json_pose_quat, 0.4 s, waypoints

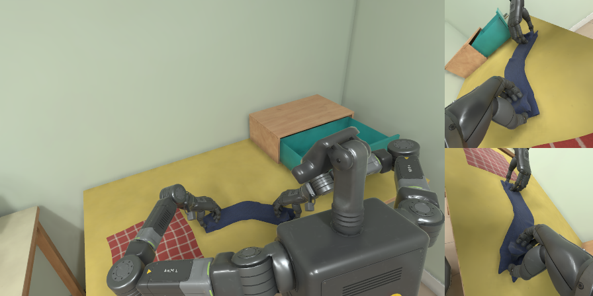R 388 -28 17, 3 3 -100, 67 74 4, 49, tips 15 14 124, 21 78 125, 4 79 125, -13 78 122, -28 79 109. L 462 260 17, 1 -4 -100, -25 97 -4, 35, tips 14 -22 125, 21 -72 126, 4 -72 125, -12 -72 122, -28 -74 109. Base. Camera -311 343 857, 82 -17 -54, -26 -96 -9
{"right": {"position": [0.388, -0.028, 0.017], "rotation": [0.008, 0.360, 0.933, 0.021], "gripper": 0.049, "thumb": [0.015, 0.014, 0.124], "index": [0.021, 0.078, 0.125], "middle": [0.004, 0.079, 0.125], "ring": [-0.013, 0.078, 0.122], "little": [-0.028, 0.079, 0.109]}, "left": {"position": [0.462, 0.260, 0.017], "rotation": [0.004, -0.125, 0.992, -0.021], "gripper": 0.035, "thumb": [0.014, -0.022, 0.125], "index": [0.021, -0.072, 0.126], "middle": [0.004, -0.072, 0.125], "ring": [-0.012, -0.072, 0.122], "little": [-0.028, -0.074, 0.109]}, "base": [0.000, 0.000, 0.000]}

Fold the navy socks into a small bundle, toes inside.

{"right": {"position": [0.390, -0.026, 0.014], "rotation": [0.006, 0.360, 0.933, 0.020], "gripper": 0.017, "thumb": [0.015, 0.031, 0.124], "index": [0.021, 0.063, 0.125], "middle": [0.004, 0.063, 0.125], "ring": [-0.013, 0.064, 0.121], "little": [-0.028, 0.066, 0.109]}, "left": {"position": [0.463, 0.257, 0.014], "rotation": [0.003, -0.124, 0.992, -0.021], "gripper": 0.000, "thumb": [0.017, -0.051, 0.116], "index": [0.020, -0.052, 0.122], "middle": [0.004, -0.060, 0.123], "ring": [-0.012, -0.060, 0.122], "little": [-0.028, -0.061, 0.109]}}
